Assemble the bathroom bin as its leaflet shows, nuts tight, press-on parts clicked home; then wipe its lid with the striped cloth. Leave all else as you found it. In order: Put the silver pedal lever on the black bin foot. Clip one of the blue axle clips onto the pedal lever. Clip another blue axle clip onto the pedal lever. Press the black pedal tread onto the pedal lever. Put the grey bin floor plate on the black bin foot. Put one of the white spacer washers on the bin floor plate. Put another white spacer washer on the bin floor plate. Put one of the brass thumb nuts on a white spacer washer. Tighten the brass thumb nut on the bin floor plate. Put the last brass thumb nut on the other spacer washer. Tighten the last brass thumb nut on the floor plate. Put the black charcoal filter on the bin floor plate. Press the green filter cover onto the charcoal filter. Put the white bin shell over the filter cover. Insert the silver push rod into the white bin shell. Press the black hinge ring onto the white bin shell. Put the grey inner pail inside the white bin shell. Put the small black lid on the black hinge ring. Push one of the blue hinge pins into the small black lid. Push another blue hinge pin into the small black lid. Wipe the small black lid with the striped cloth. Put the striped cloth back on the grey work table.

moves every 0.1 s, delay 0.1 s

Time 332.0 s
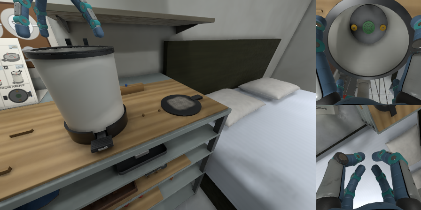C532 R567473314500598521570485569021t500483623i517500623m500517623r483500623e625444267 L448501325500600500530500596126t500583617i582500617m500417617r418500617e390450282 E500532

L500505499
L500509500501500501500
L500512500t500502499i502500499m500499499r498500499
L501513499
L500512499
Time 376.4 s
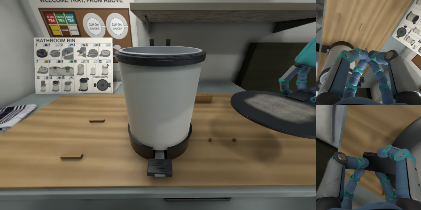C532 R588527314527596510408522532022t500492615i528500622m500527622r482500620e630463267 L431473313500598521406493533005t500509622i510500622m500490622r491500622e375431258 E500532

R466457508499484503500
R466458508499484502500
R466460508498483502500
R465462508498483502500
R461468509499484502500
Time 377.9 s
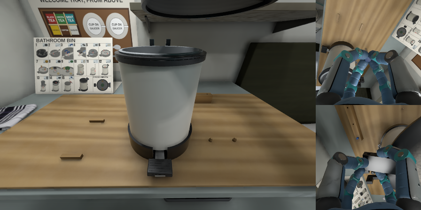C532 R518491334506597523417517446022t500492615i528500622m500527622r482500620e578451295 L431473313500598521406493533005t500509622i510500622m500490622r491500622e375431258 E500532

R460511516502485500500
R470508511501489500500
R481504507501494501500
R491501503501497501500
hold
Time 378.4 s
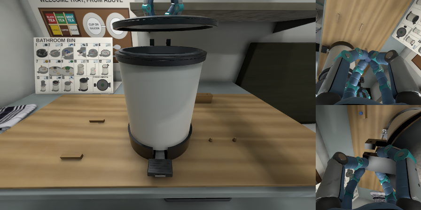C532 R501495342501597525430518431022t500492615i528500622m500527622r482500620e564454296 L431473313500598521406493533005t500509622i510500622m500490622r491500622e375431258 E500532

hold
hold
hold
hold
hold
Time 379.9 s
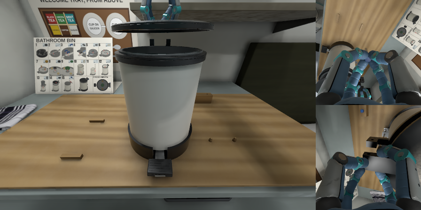C532 R501495342501597526430519431022t500492615i528500622m500527622r482500620e564454296 L431473313500598521406493533005t500509622i510500622m500490622r491500622e375431258 E500532

hold
hold
hold
hold
hold
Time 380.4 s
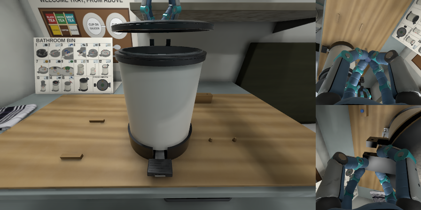C532 R501495342501597526430519431022t500492615i528500622m500527622r482500620e564454296 L431473313500598521406493533005t500509622i510500622m500490622r491500622e375431258 E500532

hold
hold
hold
hold
hold
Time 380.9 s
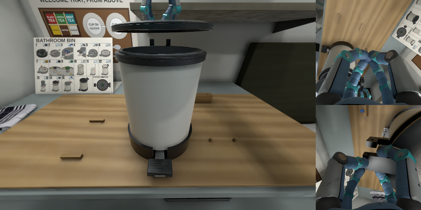C532 R501495342501597526430519431022t500492615i528500622m500527622r482500620e564454296 L431473313500598521406493533005t500509622i510500622m500490622r491500622e375431258 E500532

hold
hold
hold
hold
hold
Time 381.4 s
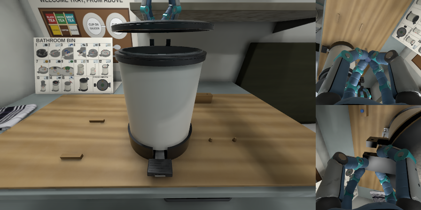C532 R501495342501597526430519431022t500492615i528500622m500527622r482500620e564454296 L431473313500598521406493533005t500509622i510500622m500490622r491500622e375431258 E500532

hold
hold
hold
hold
hold
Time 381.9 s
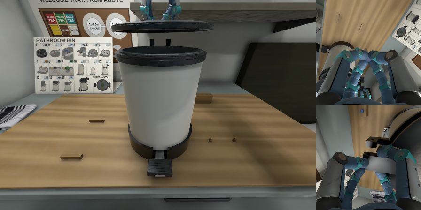C532 R501495342501597526430519431022t500492615i528500622m500527622r482500620e564454296 L431473313500598521406493533005t500509622i510500622m500490622r491500622e375431258 E500532

hold
hold
hold
hold
hold
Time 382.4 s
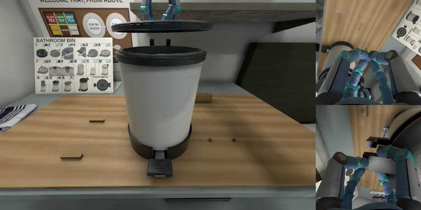C532 R501495342501597526430519431022t500492615i528500622m500527622r482500620e564454296 L431473313500598521406493533005t500509622i510500622m500490622r491500622e375431258 E500532

hold
hold
hold
hold
hold
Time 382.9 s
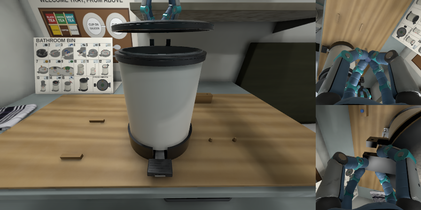C532 R501495342501597526430519431022t500492615i528500622m500527622r482500620e564454296 L431473313500598521406493533005t500509622i510500622m500490622r491500622e375431258 E500532

hold
hold
hold
hold
hold
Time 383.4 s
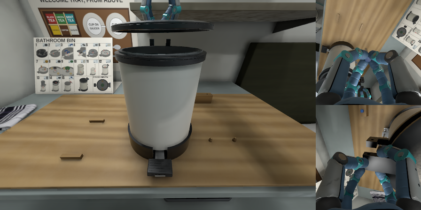C532 R501495342501597526430519431022t500492615i528500622m500527622r482500620e564454296 L431473313500598521406493533005t500509622i510500622m500490622r491500622e375431258 E500532

hold
hold
hold
hold
hold
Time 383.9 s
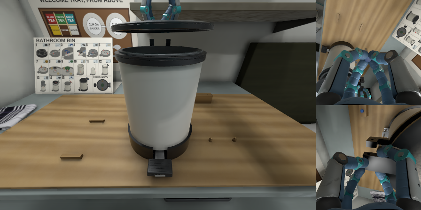C532 R501495342501597526430519431022t500492615i528500622m500527622r482500620e564454296 L431473313500598521406493533005t500509622i510500622m500490622r491500622e375431258 E500532

hold
hold
hold
hold
hold
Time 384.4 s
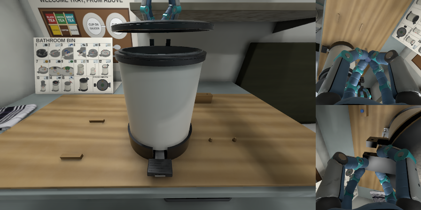C532 R501495342501597526430519431022t500492615i528500622m500527622r482500620e564454296 L431473313500598521406493533005t500509622i510500622m500490622r491500622e375431258 E500532

hold
hold
hold
hold
hold
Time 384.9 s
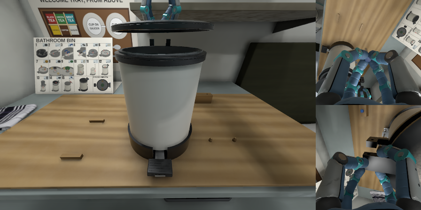C532 R501495342501597526430519431022t500492615i528500622m500527622r482500620e564454296 L431473313500598521406493533005t500509622i510500622m500490622r491500622e375431258 E500532

hold
hold
hold
hold
hold
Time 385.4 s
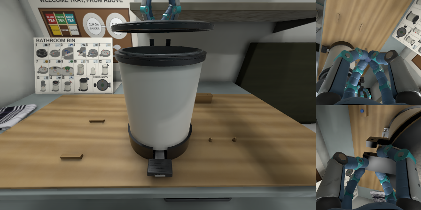C532 R501495342501597526430519431022t500492615i528500622m500527622r482500620e564454296 L431473313500598521406493533005t500509622i510500622m500490622r491500622e375431258 E500532

hold
hold
hold
hold
hold
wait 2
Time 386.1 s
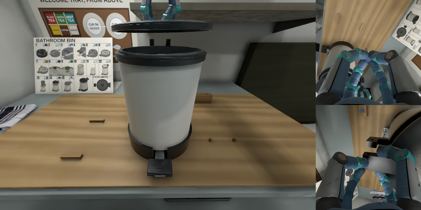C532 R501495342501597526430519431022t500492615i528500622m500527622r482500620e564454296 L431473313500598521406493533005t500509622i510500622m500490622r491500622e375431258 E500532

hold
hold
hold
hold
hold
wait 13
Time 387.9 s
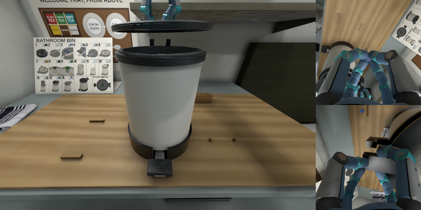C532 R501495342501597526430519431022t500492615i528500622m500527622r482500620e564454296 L431473313500598521406493533005t500509622i510500622m500490622r491500622e375431258 E500532

hold
hold
hold
hold
hold
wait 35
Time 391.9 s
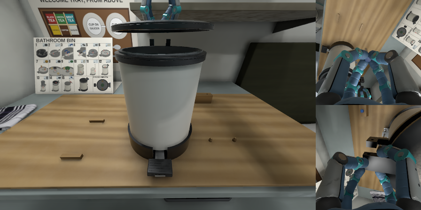C532 R501495342501597526430519431022t500492615i528500622m500527622r482500620e564454296 L431473313500598521406493533005t500509622i510500622m500490622r491500622e375431258 E500532

hold
hold
hold
hold
hold
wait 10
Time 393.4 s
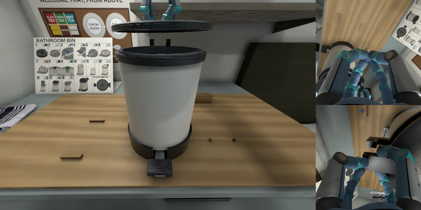C532 R501495342501597526430519431022t500492615i528500622m500527622r482500620e564454296 L431473313500598521406493533005t500509622i510500622m500490622r491500622e375431258 E500532

hold
Li472501478m499529477r527501481
hold
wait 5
Li472501478m499529477r527501480
Li472501478m499529477r527501480
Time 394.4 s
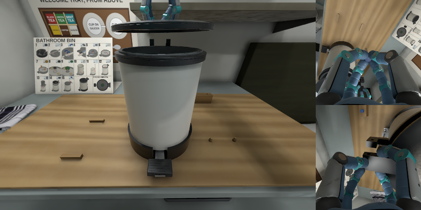C532 R501495342501597526430519431022t500492615i528500622m500527622r482500620e564454296 L431473313500598521406493533005t500509622i510500622m500490622r491500623e375431258 E500532

Li472501478m499529477r527501480
Li472501478m499529477r527501480
Li472501478m499529477r527501480
Li472501478m499529477r527501480
Li472501478m499529477r527501480
Li472501478m499529477r527501480
Li472501478m499529477r527501480
Li472501478m499529477r527501480
Li472501478m499529477r527501480
Li472501478m499529477r527501480
Li472501478m499529477r527501480
Li472501478m499529477r527501480
Li472501478m499529477r527501480
Li472501478m499529477r527501480
Li472501478m499529477r527501480
Li472501478m499529477r527501480
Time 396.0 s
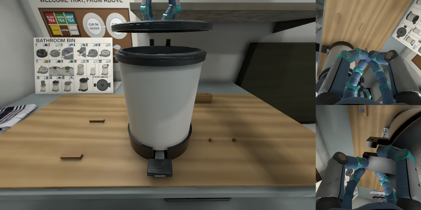C532 R501495342501597526430519431022t500492615i528500622m500527622r482500620e564454296 L431473313500598521406493533005t500509622i510500622m500490622r491500623e375431258 E500532

Li472501478m499529477r527501480
Li472501478m499529477r527501480
Li472501478m499529477r527501480
R500499499 Li472501478m499529477r527501480
Li472501478m499529477r527501480
R501500499 Li472501478m499529477r527501480
R501501499500501500500 Li472501478m498529477r527501480
R501501499501501500500 Li472501478m498529477r527501480
R500501499 Li472501478m498529477r527501480
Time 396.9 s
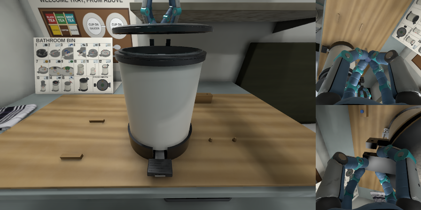C532 R501496342501596526429519432022t500492615i528500622m500527622r482500620e565454296 L431473313500598521406493533005t500509622i510500622m500490622r491500623e375431258 E500532

R500502499 Li472501478m498529477r527501480
R500502499 Li472501478m498529477r527501480
Li472501478m498529477r527501480
R500499499 Li472501478m498529477r527501480
Li472501478m498529477r527501480
Li472501478m498529477r527501480
Li472501478m498529477r527501480
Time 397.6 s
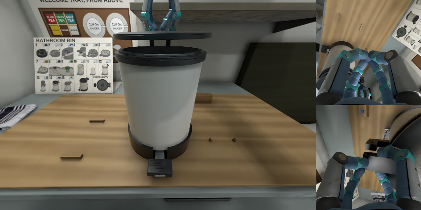C532 R501498342501596527429519432022t500492615i528500622m500527622r482500620e565455296 L431473313500598521406493533005t500509622i510500622m500490622r491500623e375431258 E500532

Li472501478m498529477r527501480
Li472501478m498529477r527501480
R501499499 Li472501478m498529477r527501480
R501500499 Li472501478m498529477r527501480
R500502499 Li472501478m498529477r527501480
R500505499502500500500e502498500 Li472501478m498529477r527501480
R500505498505500499500e504499500 Lt499482488i472501478m498529477r527501480
R500503497507500500500e507499500 Lt499482488i472501478m498529477r527501480
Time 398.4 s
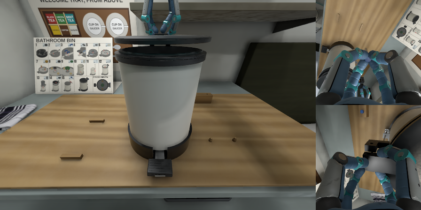C532 R502500342501596529430521432022t500492615i528500622m500527622r482500620e566455296 L431473313500598521406493533005t500509622i510500622m500490622r491500623e375431258 E500532

R501505497509500500500 Lt499482488i472501479m498529477r527501480
R501506497510500500500 Lt499482488i472501479m498529477r527501480
R500507498509500500500 Lt499482488i472501478m498529477r527501480
R500508498506500500500 Lt499482488i472501478m498529477r527501480
R500509499503500500500 Lt499482488i472501478m498529477r527501480
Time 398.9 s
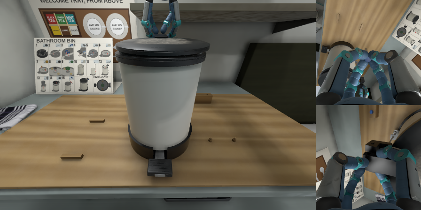C532 R502499342501590544429532437023t500491615i527500622m500528622r482500620e570454296 L431473313500598521406493533005t500509622i510500622m500490622r491500623e375431258 E500532

Lt499482488i472501478m498528477r527501480
R500509499 Lt499482488i472501478m498528477r527501480
Lt499482488i472501478m498529477r527501480
Lt499482488i472501478m498528477r527501479
Lt499482488i472501478m498528477r527501479
Lt499482488i472501478m498528477r527501480
Lt499482488i472501478m498528477r527501480
Lt499482488i472501478m498528477r527501480
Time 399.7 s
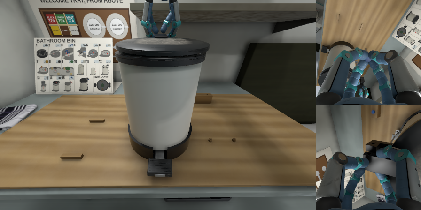C532 R502499342501589545429532437023t500491615i527500622m500527622r482500620e570454296 L431473313500598521406493533005t500509622i510500622m500490622r491500622e375431258 E500532

Lt499482488i472501478m498528477r527501480
Lt499482488i472501478m498528477r527501480
Lt499482488i472501478m498528477r527501480
Lt499482488i472501478m498528477r527501480
Lt499482488i472501478m498528477r527501480
Lt499482488i472501478m498528477r527501480
Lt499482488i472501478m498528477r527501480
Lt499482488i472501478m498528477r527501480
Lt499482488i472501478m498528477r527501480
Lt499482488i472501478m498528477r527501480
Lt499482488i472501478m498528477r527501480
Lt499482488i472501478m498528477r527501480
Lt499482488i472501478m498528477r527501480
Lt499482488i472501478m498528477r527501480
Lt499482488i472501478m498528477r527501480
Lt499482488i472501478m498528477r527501480
Lt499482488i472501478m498528477r527502480
Lt499482488i472501478m498528477r527502480
Lt499482488i472501478m498528477r527502480
Lt499482488i472501478m498528477r527502480
Lt499482488i472501478m498528477r527502480
Lt499482488i472501478m498528477r527502480
Lt499482488i472501478m498528477r527502480
Lt499482488i472502478m498528477r527502480
Lt499482488i472502478m498528477r527502480
Lt499482488i472502478m498528477r527502480
Lt499482488i472502478m498528477r527502480
Lt499482488i472502478m498528478r527502480
Lt499482488i472502478m498528478r527502480
Lt499482488i472502478m498528477r527502480
Lt499482488i472502478m498528477r527502480
Lt499482488i472502478m498528478r527502480
Lt499482488i472502478m498528478r527502480
Lt499482488i472502478m498528478r527502480
Lt499482488i472502478m498528478r527502480
R500508500 Lt499482488i472502478m498528478r527502480
R500506500500500499500 Lt499482488i472502478m498528478r527502480
R500503500499500499500 Lt499482488i472502478m498528478r527502480
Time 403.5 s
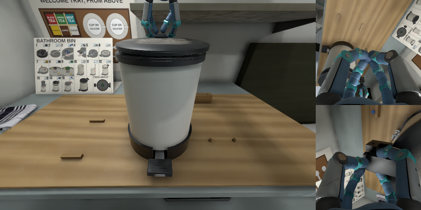C532 R502499342501590544430532437023t500491615i527500622m500528622r482500620e569454296 L431473313500598521406493533005t500509622i510500622m500490622r491500622e375431258 E500532

R500499500498500500500 Lt499482488i472502478m498528478r527502480
R500497500498500501500 Lt499482488i472502478m498528478r527502480
R500496500 Lt499482488i472502478m498528478r527502480
R500496499500500500500 Lt499482488i472502478m498528478r527502480
R500496499500501500500 Lt499482488i472502478m498528478r527502480
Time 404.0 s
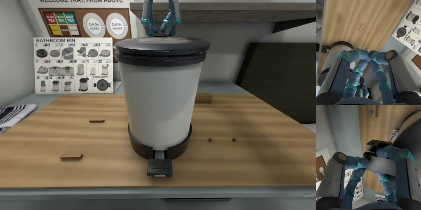C532 R502499342501591541430530436023t500491615i528500622m500528622r483500620e569454296 L431473313500598521406493533005t500509622i510500622m500490622r491500622e375431258 E500532

Lt499482488i472502478m498528478r527502480
R500498499500501500500 Lt499482488i472502478m498528478r527502480
R500499499 Lt499482488i472502478m498528478r527502480
R499499499500502500500 Lt499482488i472502478m498528478r527502480
Lt499482488i472502478m498528478r527502480
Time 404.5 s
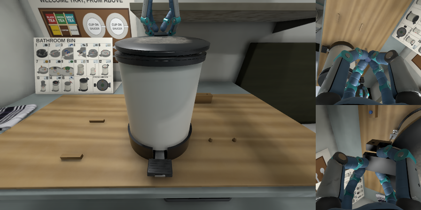C532 R501498342502591541428529437023t500491615i528500622m500528622r483500620e568453296 L431473313500598521406493533005t500509622i510500622m500490622r491500622e375431258 E500532

Lt499482488i472502478m498528478r527502480
R500499499 Lt499482488i472502478m498528478r527502480
R500500499 Lt499482488i472502478m498528478r527502480
R500502499501500500500 Lt499482488i472502478m498528478r527502480
R500503499 Lt499482488i472502478m498528478r527502480
R500504499502500500500 Lt499482488i472502478m498528478r527502480
